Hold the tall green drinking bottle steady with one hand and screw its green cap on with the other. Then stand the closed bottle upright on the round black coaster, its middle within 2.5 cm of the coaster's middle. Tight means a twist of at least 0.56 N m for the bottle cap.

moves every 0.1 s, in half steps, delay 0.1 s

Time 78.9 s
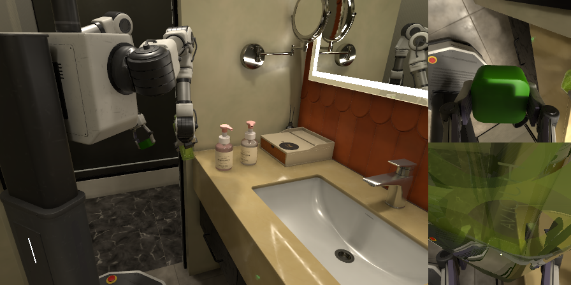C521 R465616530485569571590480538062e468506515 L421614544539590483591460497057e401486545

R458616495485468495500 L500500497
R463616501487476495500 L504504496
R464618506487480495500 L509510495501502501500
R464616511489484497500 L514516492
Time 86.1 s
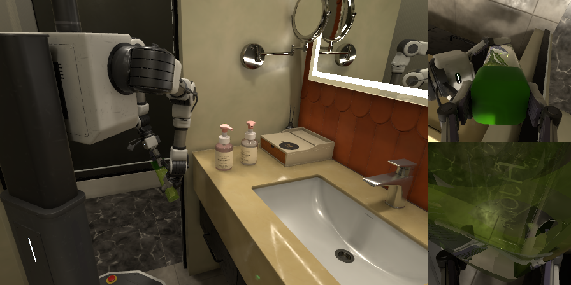C521 R445669535470581550571484569062e468547511 L435638538536591481451535580079e414510541

hold
L499498499500496500500
L499494499491474505500
L496492498480448510500
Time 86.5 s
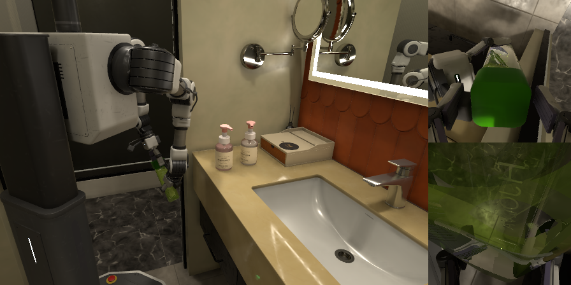C521 R445669535470581550571484569062e468547511 L435638539536591482448536578083e414510541

L496494498470424514500
L499496499462406518500
L500498497460400518500
L500498497460398518500
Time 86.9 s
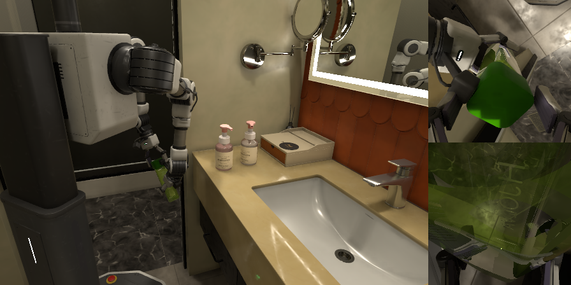C521 R445669535470581550571484569062e468547511 L435637539537591482409539514082e414509541

L499498499460398518500
L499498499458398519500
L499500499458398519500
L499500499459398521500
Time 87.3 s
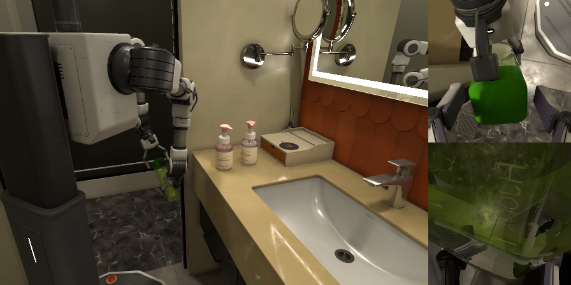C521 R445669535470581550571484569062e468547511 L435637539537591482425518437082e414509541

L499498499459398521500
L500498497458396519500
L500498497460398518500
L499498499461400520500
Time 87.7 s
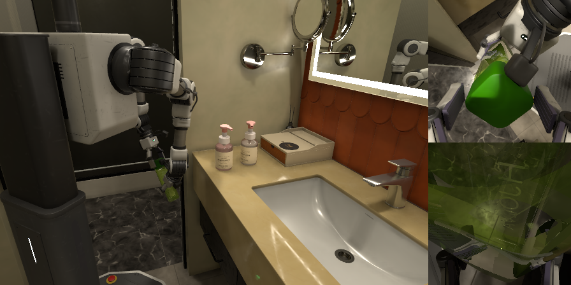C521 R445669535470581550571484569062e468547511 L435637539537591482490485402082e414509541

L499498499459398521500
L499500499459398521500
L500500497458396519500
L499498496460398518500
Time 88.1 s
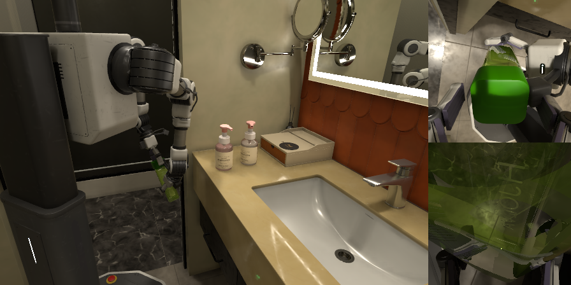C521 R445669535470581550571484569062e468547511 L435637539537591482555464425082e414509541

L497498497459396521500
L499498499459398521500
L499498499459398521500
L499498499461402520500
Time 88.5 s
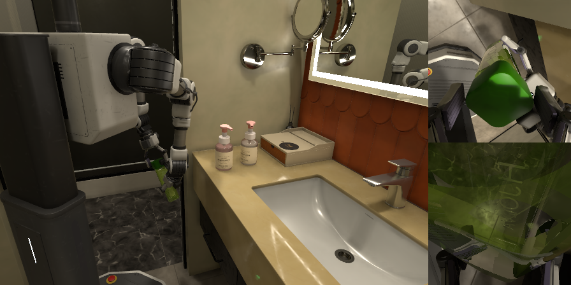C521 R445669535470581550571484569062e468547511 L434637539536591482593464507082e414509541

L500498497467414517500
L500498497474432513500
L499498496486462508500
hold
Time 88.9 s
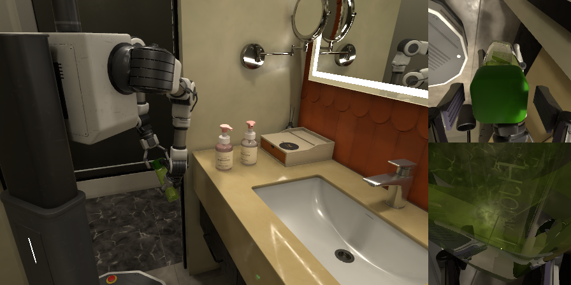C521 R445669535470581550571484569062e468547511 L435637539536592483580479556082e414509540

L499500499
hold
L499498499501500499460
L497498497501500499460
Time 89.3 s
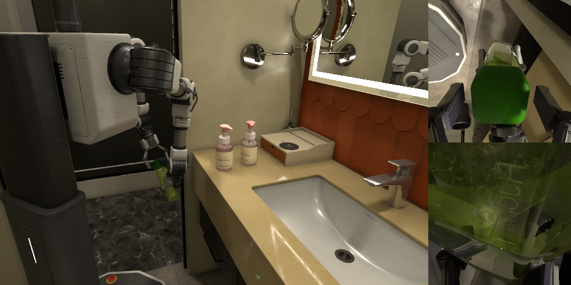C521 R445669535470581550571484569062e468547511 L435637539536592483579480557083e414509540

L499498496500500500460
L500498497500500500460
R500498500 L500500497500500500490
L500500497500502500490
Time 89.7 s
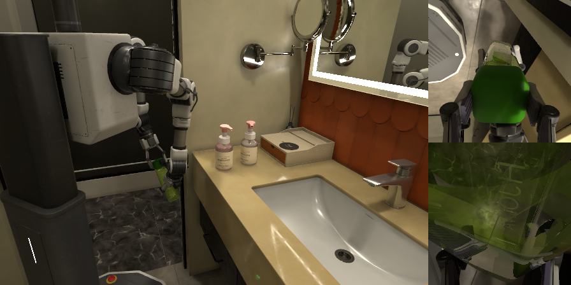C521 R445669535469581550571485569062e469547510 L435637539536592483579479558057e414508540

L499500496501506499490
L499500496509526495500
L499500496519550491500
L500500497530576486500
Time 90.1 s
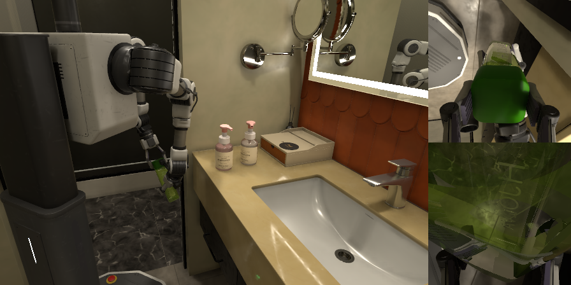C521 R445669535470581550571485568062e469547510 L435637539536592483585475545057e414509540

L500500497536592483500
L500500497539600480500
L499500496539600480500
L499500496539600480500
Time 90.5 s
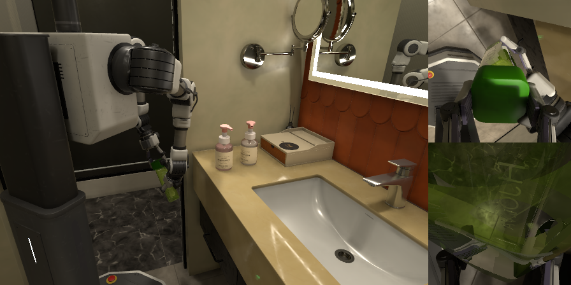C521 R445669535469581550571485568062e469547510 L435637539537591483584460465057e414509541

L499500496539602480500
L500500497539602480500
L500500497539600480500
L500500497542600481500
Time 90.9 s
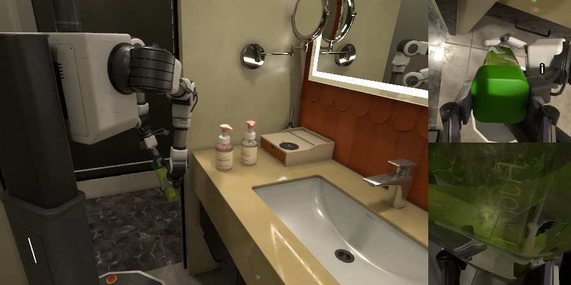C521 R445669535469581550571485568062e469547510 L435637539537591482537468413057e414509541

L499500496542602481500
L499500496539600480500
L500500497539600480500
L500500497540600482500
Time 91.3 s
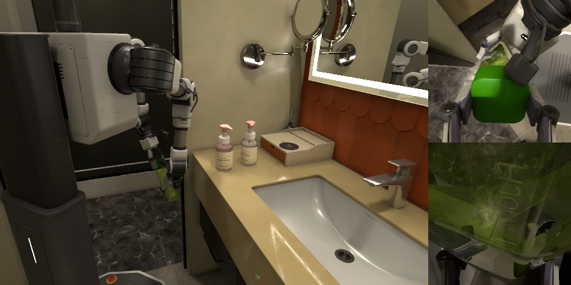C521 R445669535469581550571484568062e469547510 L435637539537591482462497407057e414509541

L500500497542600481500
L500500497541600479500
L500500497539600480500
L500500497541600479500
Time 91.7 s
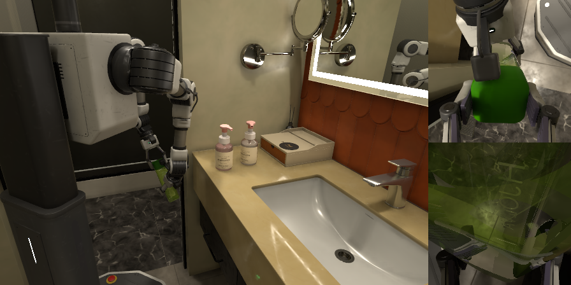C521 R445669535469581550571484568062e469547510 L435637539536591482409530471057e414509541

L500500497541600479500
L500500497541600479500
L500500497539598480500
L500500497533584483500
